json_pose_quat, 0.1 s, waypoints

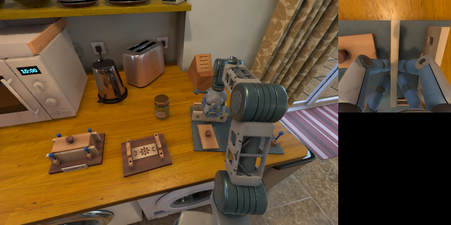R 607 182 75, 0 0 -100, 89 -45 0, 19, tips 0 -20 157, 19 0 156, 0 18 157, -22 0 156. Base. Head 21 45. Camera 16 192 624, 66 25 -71, 36 -93 0
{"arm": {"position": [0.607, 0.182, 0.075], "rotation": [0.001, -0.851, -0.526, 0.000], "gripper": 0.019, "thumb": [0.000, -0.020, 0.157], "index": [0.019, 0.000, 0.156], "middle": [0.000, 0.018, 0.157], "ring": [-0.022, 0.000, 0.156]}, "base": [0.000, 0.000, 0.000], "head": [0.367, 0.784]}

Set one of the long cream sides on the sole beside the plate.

{"arm": {"position": [0.606, 0.183, 0.099], "gripper": 0.001, "thumb": [0.000, 0.003, 0.143], "index": [-0.014, 0.000, 0.135], "middle": [0.000, -0.014, 0.135], "ring": [0.009, 0.000, 0.137]}, "base": [0.001, 0.000, -0.001], "head": [0.364, 0.784]}
